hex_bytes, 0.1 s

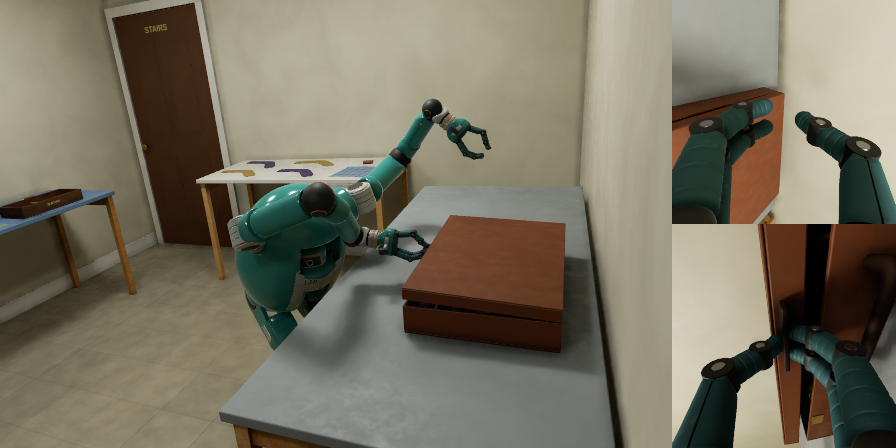R 217 583 1440, 94 16 -30, -15 99 6, 0, tips 0 -8 144, 12 10 146, -12 9 147. L 487 358 1739, 69 66 -30, 60 -75 -27, 21, tips 0 19 145, 12 -19 147, -12 -18 147. Base. Camera 1506, -3 31 95, 99 10 0

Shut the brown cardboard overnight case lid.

80C82380881E80F800FFF800800800800800800800800800800800800800800800D59800800800800800800800800800800800800
